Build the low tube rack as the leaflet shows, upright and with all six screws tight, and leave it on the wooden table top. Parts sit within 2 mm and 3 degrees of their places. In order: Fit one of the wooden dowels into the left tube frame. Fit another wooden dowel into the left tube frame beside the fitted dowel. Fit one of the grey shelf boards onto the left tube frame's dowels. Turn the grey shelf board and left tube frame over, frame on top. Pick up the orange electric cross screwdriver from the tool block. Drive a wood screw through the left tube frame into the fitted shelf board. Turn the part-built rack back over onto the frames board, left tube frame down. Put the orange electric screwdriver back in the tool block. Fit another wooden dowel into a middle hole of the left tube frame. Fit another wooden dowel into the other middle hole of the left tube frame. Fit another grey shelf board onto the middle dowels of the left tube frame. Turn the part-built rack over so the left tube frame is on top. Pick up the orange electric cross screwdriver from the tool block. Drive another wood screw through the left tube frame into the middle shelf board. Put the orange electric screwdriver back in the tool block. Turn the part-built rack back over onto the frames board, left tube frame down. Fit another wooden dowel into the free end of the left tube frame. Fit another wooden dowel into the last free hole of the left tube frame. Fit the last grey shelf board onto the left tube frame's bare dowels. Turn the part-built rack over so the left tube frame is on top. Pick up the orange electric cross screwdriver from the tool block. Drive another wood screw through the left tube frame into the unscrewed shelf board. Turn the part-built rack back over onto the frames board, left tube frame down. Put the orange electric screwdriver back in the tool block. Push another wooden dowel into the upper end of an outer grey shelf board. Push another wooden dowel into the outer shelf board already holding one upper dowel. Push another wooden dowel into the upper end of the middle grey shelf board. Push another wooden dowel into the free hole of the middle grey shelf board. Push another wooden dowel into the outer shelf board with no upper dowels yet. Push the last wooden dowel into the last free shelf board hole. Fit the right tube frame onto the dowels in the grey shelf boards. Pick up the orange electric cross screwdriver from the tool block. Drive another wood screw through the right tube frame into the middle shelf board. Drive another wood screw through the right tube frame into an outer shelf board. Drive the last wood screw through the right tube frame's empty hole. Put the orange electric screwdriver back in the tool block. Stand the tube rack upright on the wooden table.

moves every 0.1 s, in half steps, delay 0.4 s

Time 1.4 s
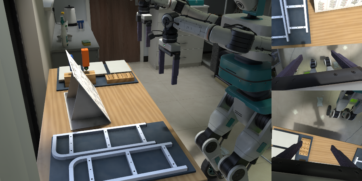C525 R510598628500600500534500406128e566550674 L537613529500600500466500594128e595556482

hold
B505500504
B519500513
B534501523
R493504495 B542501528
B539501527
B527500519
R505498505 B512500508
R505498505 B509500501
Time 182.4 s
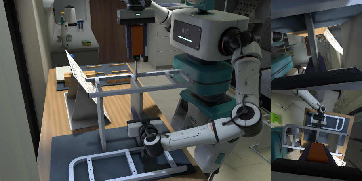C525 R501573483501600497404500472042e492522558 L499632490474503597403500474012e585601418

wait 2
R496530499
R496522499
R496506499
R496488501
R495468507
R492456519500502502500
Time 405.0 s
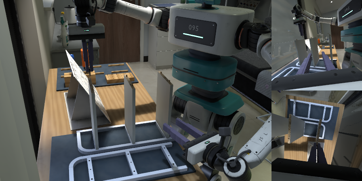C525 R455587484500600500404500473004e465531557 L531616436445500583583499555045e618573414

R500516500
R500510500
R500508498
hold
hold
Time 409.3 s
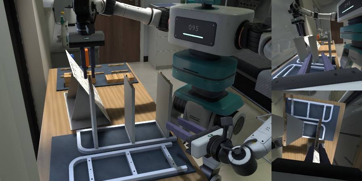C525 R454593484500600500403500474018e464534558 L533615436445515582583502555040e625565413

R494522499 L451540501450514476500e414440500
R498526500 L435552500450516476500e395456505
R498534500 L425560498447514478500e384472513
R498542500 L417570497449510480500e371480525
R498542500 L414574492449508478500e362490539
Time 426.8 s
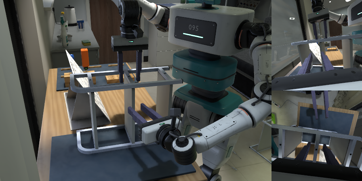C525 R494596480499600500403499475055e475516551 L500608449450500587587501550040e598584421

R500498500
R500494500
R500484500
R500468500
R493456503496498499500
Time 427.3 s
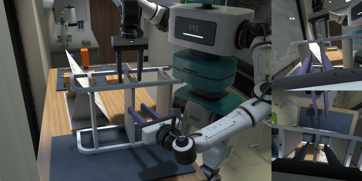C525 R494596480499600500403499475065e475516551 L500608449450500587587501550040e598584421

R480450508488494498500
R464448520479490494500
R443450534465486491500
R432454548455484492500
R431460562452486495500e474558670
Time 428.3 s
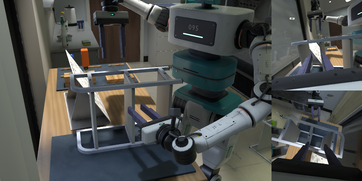C525 R477575493507592461408492463065e467522589 L500608449450500587587501550040e598584421

R462498605475512505500
R466502608480516507500e588606575
R467506610485516505500e587602555
R467510610489516502500e582586538
R464514613498516502500e569566523
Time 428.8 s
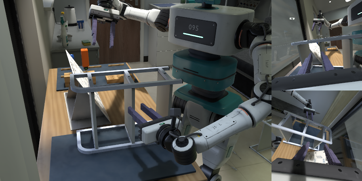C525 R464571519500571430407474474065e478551630 L500608449450500587587501550040e598584421

R463516613504516501500e553550512
R461522613509514498500e539530507
R461526613515512497500e527512507
R459530612521510496500e511496506
R455534612526508493500e497482506
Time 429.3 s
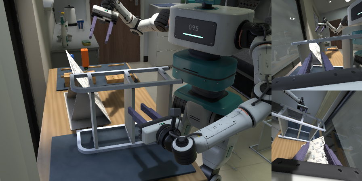C525 R454573550485562423406466491065e502577644 L500608449450500587587501550040e598584421

R453538611530506491500e488464508
R453540609536504491500e487438514
R451544609543500490500e481422513
R450546607545498488500e473418505
R448550606549496487500e464426495
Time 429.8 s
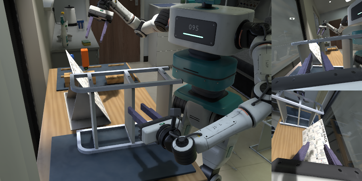C525 R443581580480574435405470495065e509581646 L500608449450500587587501550040e598584421

R446550604551492487500
R449548596551490487500
R456542581545492488500
R469530557534494490500
R481518535523496494500
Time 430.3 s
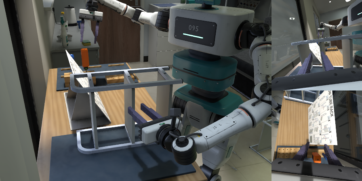C525 R429593610490595470403485483065e503562648 L500608449450500587587501550040e598584421

R489508514
hold
hold
hold
hold
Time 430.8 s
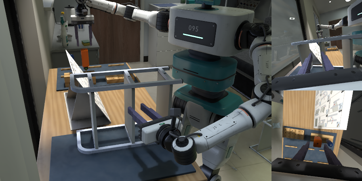C525 R421602627500600499403500474065e492556642 L500608449450500586586501550040e599584421

hold
hold
R500502500
R500504500
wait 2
R500510498
R500522498
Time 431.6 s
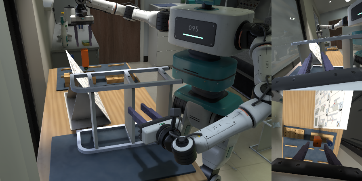C525 R420602627500600500403500474065e491556642 L500608449450500587587501550040e599584421

R500540498500498500500
R499554496
R498568498
R500576500
R502580500
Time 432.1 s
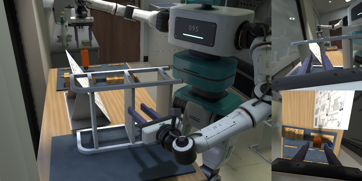C525 R421604626500600500403500474065e492556642 L500608449450500587587501550040e599584421

R500578500e500508500 Le500500502
R500570500
R498558498
R502540500
R500522500
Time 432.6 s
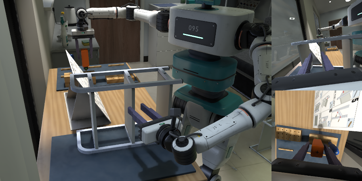C525 R420624626500600500404500474065e494556643 L500608449450500587587501550040e599584421

R500510500
hold
hold
hold
hold
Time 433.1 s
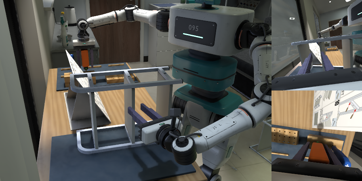C525 R420637626500600500404500474065e493557643 L500608449450500587587501550040e598584421

R500500500500500500460
R500500500500500500460
R500500500500500500460
hold
R500500500500500500460
R500500500500500500490
R500496500500500500490
R500490500500500500490
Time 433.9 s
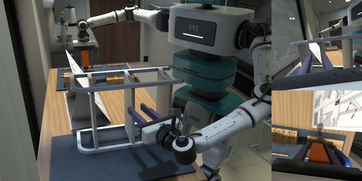C525 R420638626500600500404500474052e493557643 L500608449450500587587501550040e598584421

R500478500
R500464500
R500448500500502498500
R500438500
R506434503
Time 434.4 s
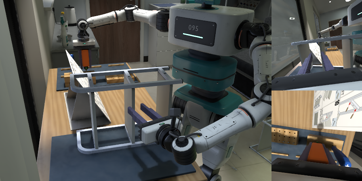C525 R420637626500600500404500474042e493557643 L500608449450500587587500550040e598584421

R515432507
R536438517e530506516
R560450528e552512528
R584468540e580510539
R601486547e600498541
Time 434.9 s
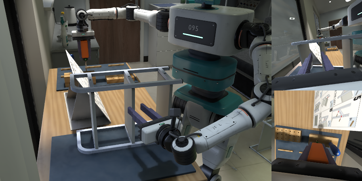C525 R421621626500600500403500474042e494556643 L500608449450500587587500550040e598584421

R607500549e606494534
R601510545e605492526
R582516538e587500514
R558514525e558504507
R532510514e534504502
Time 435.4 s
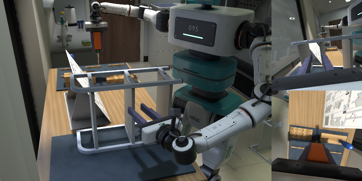C525 R442612636500600500403500475042e512557652 L500608449450500587587501550040e599584421

R513504507
R502500500
hold
hold
hold
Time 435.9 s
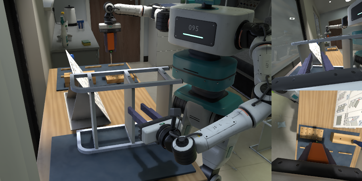C525 R459616644500600500403500474042e532558656 L500608449450500586586501550040e599584421

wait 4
R500508500
R502520500498498502500
R502532502
R500538502498500500500
R500536502498500500500
R500530500
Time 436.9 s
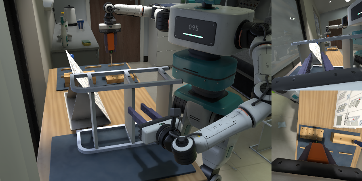C525 R459617644501600500403501474042e532558656 L500608449450500587587501550040e598584421

R500522500e500510500
R500516500e500512500 Le500498498
R500514498
R500512500
R500508500
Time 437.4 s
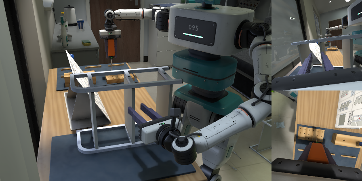C525 R459627645501600498404500474042e533559656 L500608449450500587587501550040e598584421

R500506500
hold
hold
R502498500
R502490500
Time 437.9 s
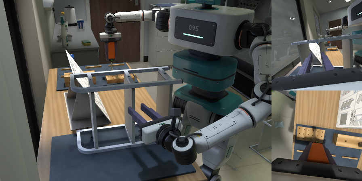C525 R459631645500600498404500474042e533561656 L500608449450500587587501550040e598584421

R500478500
R500466500
R500456500
R500450498e500496500
R500458498e498498500
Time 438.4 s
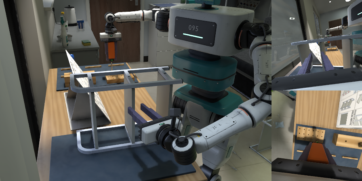C525 R459630645500600498404500474042e533561656 L500608449450500587587500550040e598584421

R500470500
R500484500
hold
hold
hold
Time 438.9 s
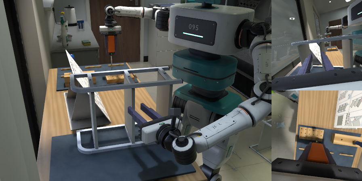C525 R459619644500600498404499474042e533559656 L500608449450500587587501550040e598583421

hold
R503490482494500497500
R507480461487498495500
R515468430477498492500e490482500
R520458404470498486500e484474501
R523450388466496486500e480470498 Le500504500
R524446382464494485500e478482498 Le498504500
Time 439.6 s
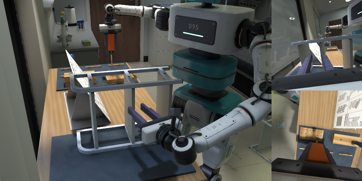C525 R459617643501600496404500474042e532558656 L500608449450500587587501550040e598583421

R526444383468494486500e474498497
R526442383470492486500
R526442383472492487500
R526442385476492487500
R525442387480490488500
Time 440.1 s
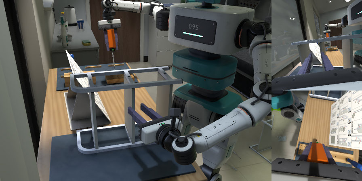C525 R464606617513595470405503470042e528553655 L500608449450500587587501550040e598583421

R527442387481490490500e444506483
R525442389485490491500
R525442391489490492500
R525444391491490494500
R524444393494490497500
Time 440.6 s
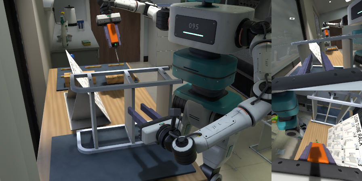C525 R472590586527583451408507461042e517553654 L500608449450500587587501550040e598583421

R524444395500492498500
R524446395504492499500
R522446394506494501500
R520448394510496502500e400484384
R521450396515498505500e411468369
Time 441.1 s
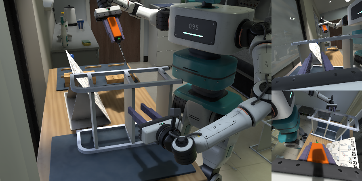C525 R479575556537577448413508451042e497552645 L500608449450500587587501550040e598583421

R521452396521500508500e427450356
R521456396524504511500
R520462394528508515500
R520472394533514520500e497420343
R522482394534518525500e528396359
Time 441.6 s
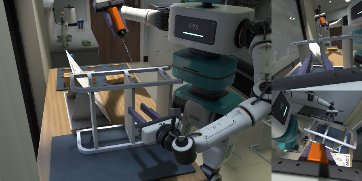C525 R485561527538582458416513448042e468548616 L500608449450500587587501550040e598583421

R522500402533522529500e553390380
R518514414529522532500e565408394
R512520437519518528500e557438423
R507520463510512520500e537468454
R503512484e516488481
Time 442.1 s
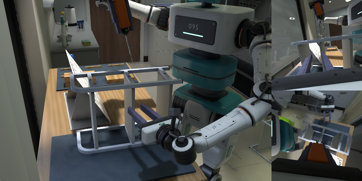C525 R490552497522596483409513460042e464526572 L500608449450500587587500550040e598583421

hold
hold
hold
hold
hold
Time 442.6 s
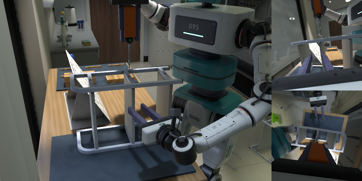C525 R494557483500600498403499475042e476511553 L500608449450500587587501550040e598583421

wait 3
R500500500
R500502500
R500504500
R500506500
R500506500
R498506500
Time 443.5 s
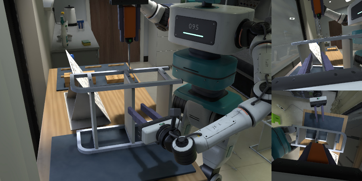C525 R494557483500600498403500474042e476512554 L500608449450500587587501550040e598583421

R500508500
R500508500
R500506500
R500506500
R500506500
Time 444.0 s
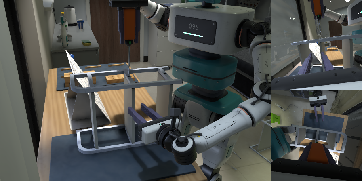C525 R494559482500600498403499474042e475512554 L500608449450500587587501550040e598583421

R500506500
R502506500
R502508500
R500508500
R498508500
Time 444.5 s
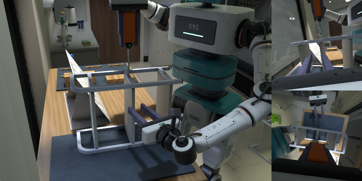C525 R494561482500600498403500474042e475514554 L500608449450500587587501550040e598583421

R500508500
R500510500
R500510500
R500510500
R502506500
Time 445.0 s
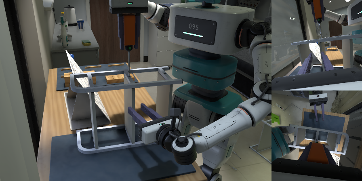C525 R494564482500600498403500474042e474515554 L500608449450500587587501550040e598583421

R500498500
R500498500
hold
hold
hold
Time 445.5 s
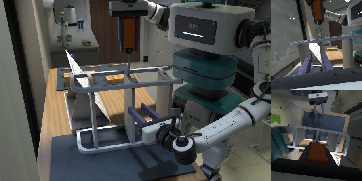C525 R494566482500600497403499474042e473516554 L500608449450500587587501550040e598583421

hold
hold
R500504500
R500510500
R500516500
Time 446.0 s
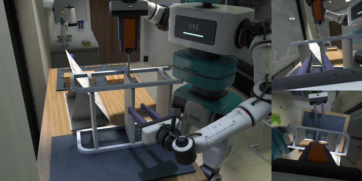C525 R494566482500600498403499474042e473516554 L500608449450500587587501550040e598583421

R500522500
R498528500
R498532500
R498536500
R498538500
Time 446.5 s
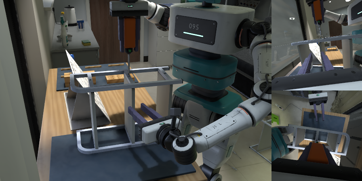C525 R494566482500600497403499474042e473516554 L500608449450500587587501550040e598583421

hold
hold
R496538499
hold
R498538500
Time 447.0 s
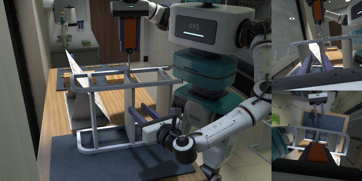C525 R494567482499600497403498474042e473516554 L501608449450500587587501550040e598583421

hold
hold
R496538497
hold
R498538498
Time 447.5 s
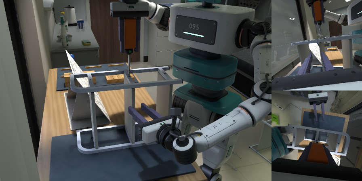C525 R494567482499600497403498474042e473516555 L501608449450500587587501550040e598583421

R498538500500502498500
R498538500
R496538497
R496538497
hold
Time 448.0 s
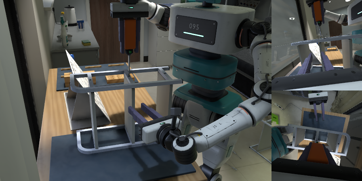C525 R494568482499600497404498474042e473516554 L501608449450500587587501550040e598583421

R498538498
R496538497
R496538497
R496538497
R496540497
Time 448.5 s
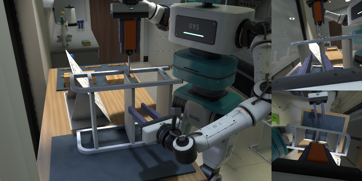C525 R494568482499600497403498474042e472516555 L501608449450500587587501550040e598583421

hold
hold
hold
hold
R498538498
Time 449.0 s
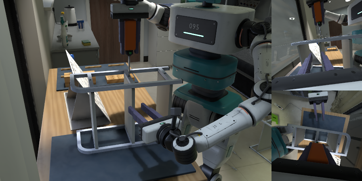C525 R494569482499600497404498474042e472517555 L501608449450500587587501550040e598583421

hold
R496538497
R496538497
R496538497
hold
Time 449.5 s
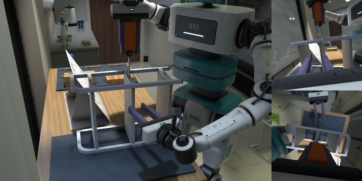C525 R494569482499600497404498473042e472517555 L501608449450500587587501550040e598583421

R496540497
hold
hold
hold
hold
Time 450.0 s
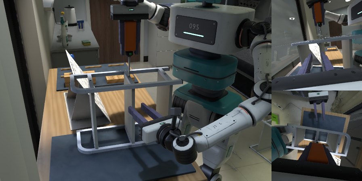C525 R494569482499600497404498473042e472517555 L501608449450500587587501550040e598583421

R496540497
hold
hold
hold
R496540497
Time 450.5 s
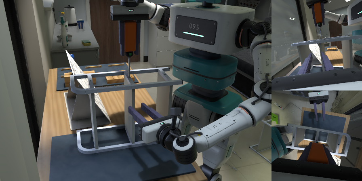C525 R494570482499600497404498473042e472517555 L501608449450500587587501550040e598583421

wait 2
R496532497
R496524497
R498508500
R498488502
R497468507498500500500
R494456519493492503500
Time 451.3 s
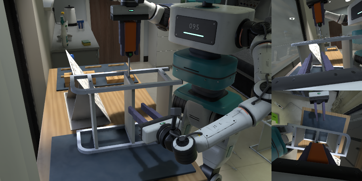C525 R494570482499600497404498472042e472517554 L501608449450500587587501550040e598583421

R486464542480482507500
R477480567472472509500
R467496587466464510500
R465506597462462509500
R463514601464466509500e498586683
